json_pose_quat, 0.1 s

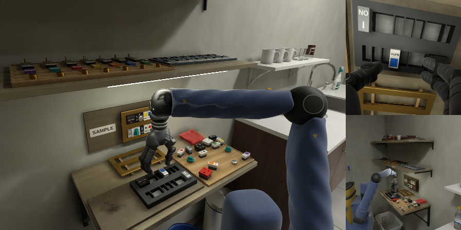R 505 157 82, -1 2 -100, -53 85 2, 75, tips 0 -51 177, 15 47 178, -15 47 178. Base. Camera -209 233 602, 91 -17 -38, -17 -98 2
{"arm": {"position": [0.505, 0.157, 0.082], "rotation": [0.001, 0.277, -0.961, -0.011], "gripper": 0.075, "thumb": [0.000, -0.051, 0.177], "index": [0.015, 0.047, 0.178], "middle": [-0.015, 0.047, 0.178]}, "base": [0.000, 0.000, 0.000]}

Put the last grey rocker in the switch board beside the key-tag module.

{"arm": {"position": [0.536, 0.128, 0.080], "rotation": [0.000, 0.364, -0.931, -0.006], "gripper": 0.074, "thumb": [0.000, -0.049, 0.177]}}
